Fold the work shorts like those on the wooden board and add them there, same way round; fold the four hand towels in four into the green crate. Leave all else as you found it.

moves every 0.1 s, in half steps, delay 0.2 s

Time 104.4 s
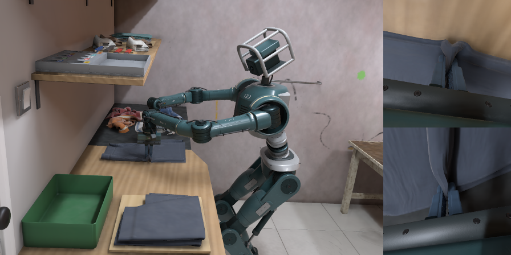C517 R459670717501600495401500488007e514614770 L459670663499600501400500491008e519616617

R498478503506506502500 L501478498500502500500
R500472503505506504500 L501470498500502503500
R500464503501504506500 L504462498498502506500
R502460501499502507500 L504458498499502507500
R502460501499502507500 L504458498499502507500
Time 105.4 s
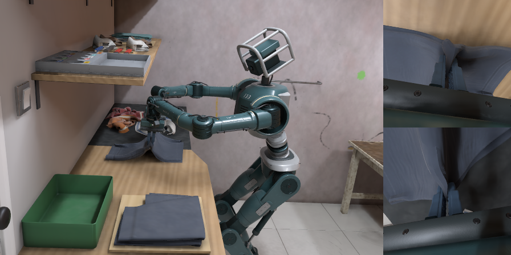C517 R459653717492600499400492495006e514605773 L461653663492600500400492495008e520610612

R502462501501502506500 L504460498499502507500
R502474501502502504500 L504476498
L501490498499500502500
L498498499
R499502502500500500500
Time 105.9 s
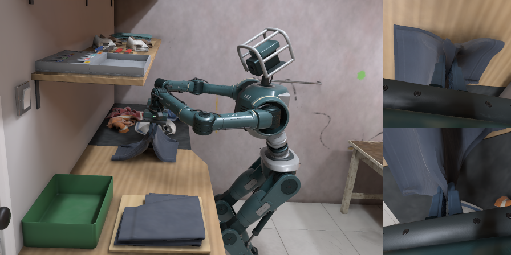C517 R460643717486599499401486497006e514601775 L462643663486599500401486496008e520605609

hold
hold
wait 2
R506478502501500508500 L506478499498500509500
R513456503500500516500 L513456500498500516500
R516444502500500520500 L517444501498500519500
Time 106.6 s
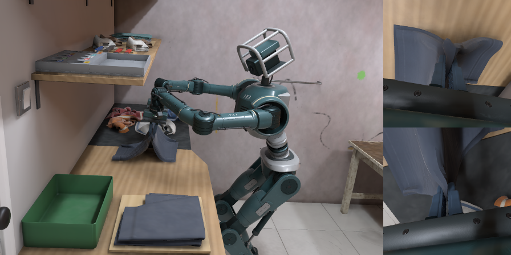C517 R460643717486599499401486497006e514601775 L462643663486599500401486496008e520604610

R516446502500500520500 L516446500499500517500
R514446501499500517500 L514446498501500518500
R514448501499500517500 L516446500500500520500
R516446502500500520500 L516446500498500519500
R516446502501500518500 L516446500499500517500
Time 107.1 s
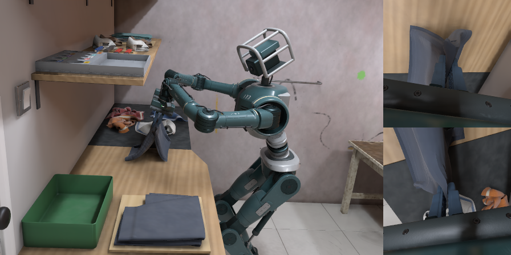C517 R464628718469595498405469496006e517596781 L466628663469595499405469497008e522600604

R516448502500502516500 L516448500499500514500
R514452501500502513500 L516450500499500514500
R514452501500500513500 L514452501499500514500
R516452502500500513500 L516452500499500512500
R516452502500500513500 L516452500499498512500
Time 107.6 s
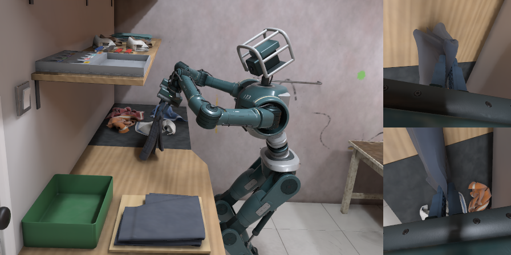C517 R468615718455589498411455497006e519590785 L470614663454589499411454497008e524594601

R514452501500500513500 L516452500499498514500e508468493
R514452501500500513500 L516452500499500514500e513462487
R516452502500500513500 L516452500499500512500e513454493
R516454502500500513500 L514452501499500512500e512462494
R514456501500502513500 L514454501499500512500
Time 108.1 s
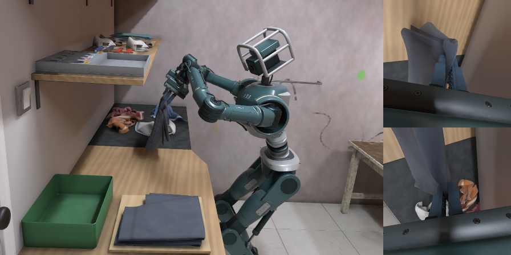C517 R473602718445583497417445497006e521584787 L475601663444583498417444497008e526587599

R509472502501502508500 L508472499499500507500
hold
R499500502
hold
L501500498
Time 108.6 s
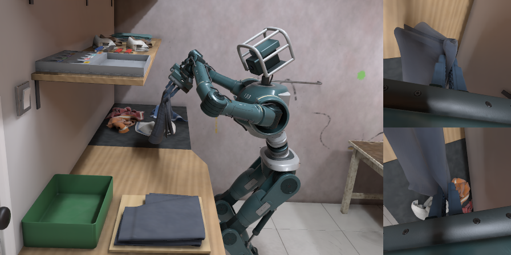C517 R475594718439579498421439497006e523580787 L477594664439579498421439497008e528581598

R500500500
hold
hold
hold
hold
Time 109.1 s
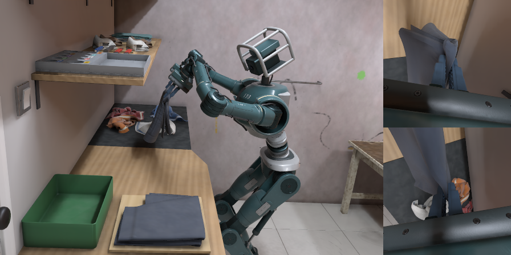C517 R475594718439579498421439497006e523580787 L477594664439579498421439497008e528581598

hold
hold
hold
hold
hold
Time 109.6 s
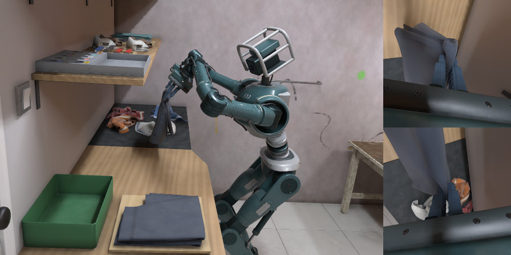C517 R475594718439579498421439497006e523580787 L477594664439579498421439497008e528581598

hold
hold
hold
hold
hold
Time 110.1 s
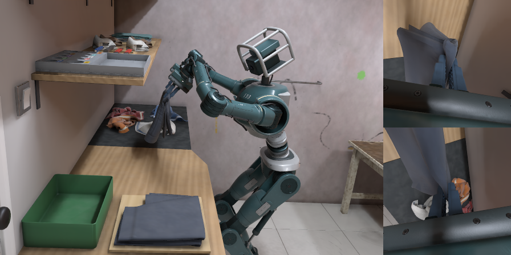C517 R475594718439579498421439497006e523580787 L477594664439579498421439497008e528581598

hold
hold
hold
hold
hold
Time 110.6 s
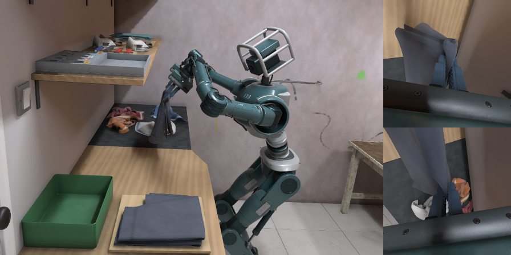C517 R475594718439579498421439497006e523580787 L477594664439579498421439497008e528581598

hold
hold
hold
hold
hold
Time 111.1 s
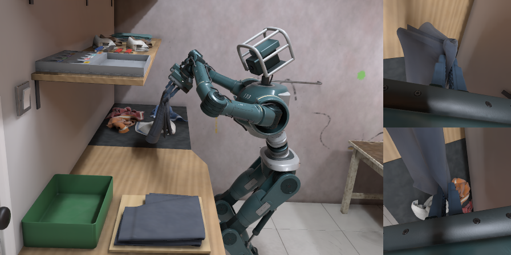C517 R475594718439579498421439497006e523580787 L477594664439579498421439497008e528581598

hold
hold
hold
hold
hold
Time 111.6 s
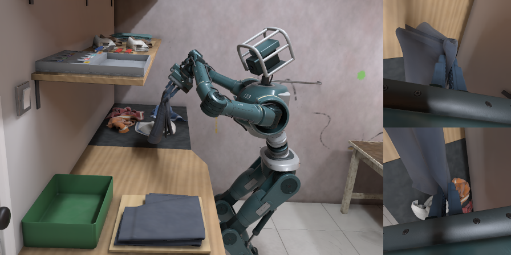C517 R475594718439579498421439497006e523580787 L477594664439579498421439497008e528581598

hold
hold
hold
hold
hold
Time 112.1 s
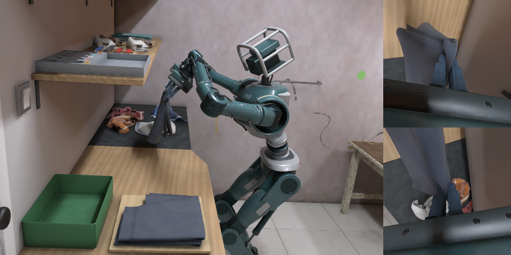C517 R475594718439579498421439497006e523580787 L477594664439579498421439497008e528581598

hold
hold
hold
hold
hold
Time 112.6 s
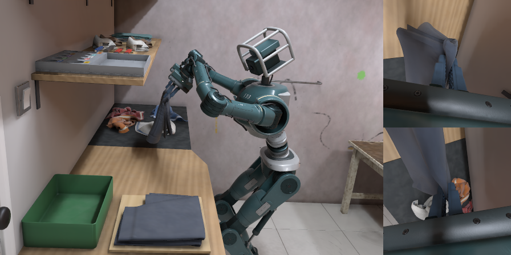C517 R475594718439579498421439497006e523580787 L477594664439579498421439497008e528581598

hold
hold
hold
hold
B500501500
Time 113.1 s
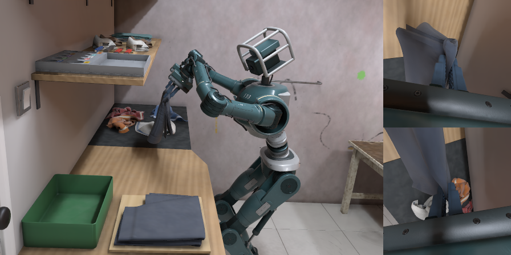C517 R475594718439579498421439497006e523580787 L477594664439579498421439497008e528581598

B500503500
B500506500
B499508500
B499510500
B499512499
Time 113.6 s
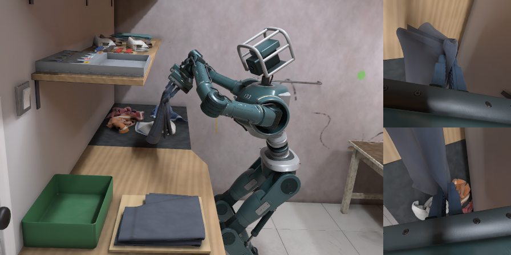C517 R475594716439579498421439497006e523580786 L477594662439579498421439497008e528581597

B499514499
B499516500
B498518500
B498520500
B498522499
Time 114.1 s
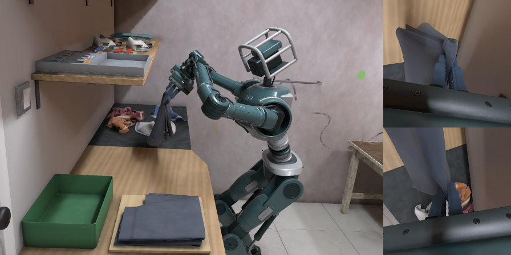C517 R476594709439579498421439498006e524580779 L478594655439579498421439497008e529581590

B498523499
B498525499
B498527500
B498529500
B497530500
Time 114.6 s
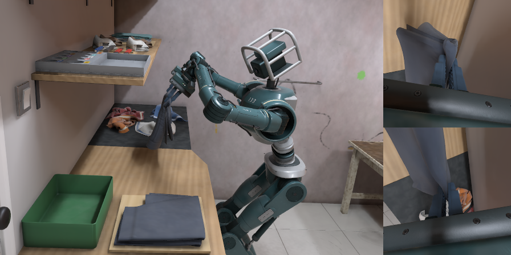C517 R478594697439579498421439498006e526580767 L480594642439579498421439498008e530581578

B497531499
B497532499
B498534499
B497535499
B497536499
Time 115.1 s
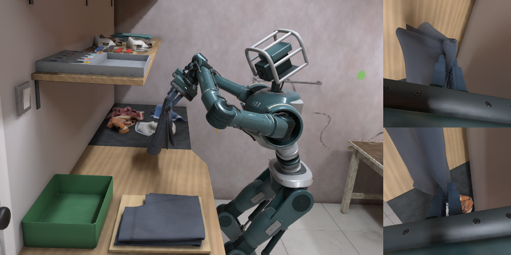C517 R480594680439579498421439498006e528580750 L482594626439579498421439498008e532581561

B497537499
B497538500
B497539500
B497539499
B496540499
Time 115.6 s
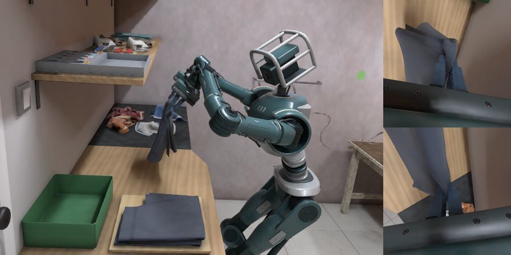C517 R483594660439579498421439498006e531580731 L484594606439579498421439498008e535581542

B496540499
B497540499
B497540499
B497540499
B496540499
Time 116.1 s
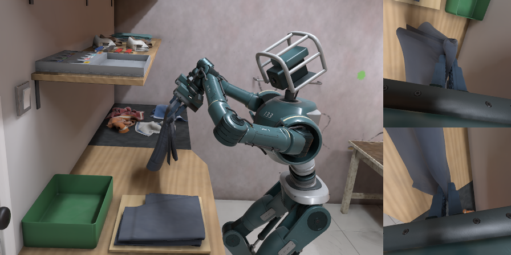C517 R485594639439579499421439498006e534580709 L487594584439579499421439498008e537581520

B496540499
B497540499
B497539500
B497538500
B497538499
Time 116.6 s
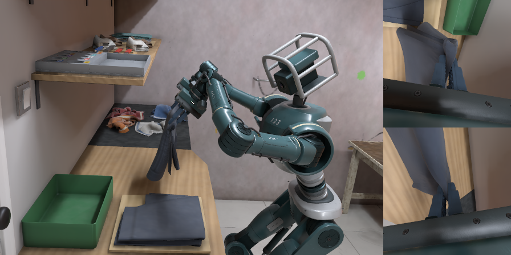C517 R488594617439579499421439499006e537580688 L489594563439579499421439498008e539581499

B497537499
B497536499
B497535499
B497534499
B497533500
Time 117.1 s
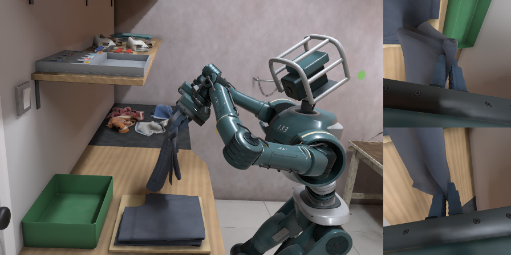C517 R490594597439579499421439499006e539580667 L491594543439579499421439499008e541581478

B497531500
B498530499
B498528499
B498527499
B498525500
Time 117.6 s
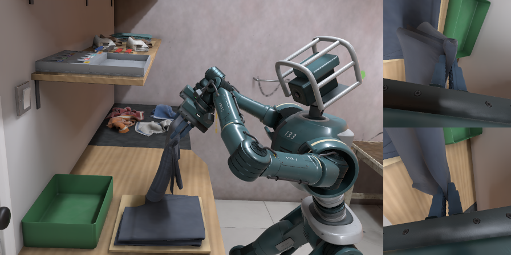C517 R492594580439579499421439499006e541580650 L493594526439579499421439499008e543581461

B498524500
B498522500
B498520499
B498518499
B499516500
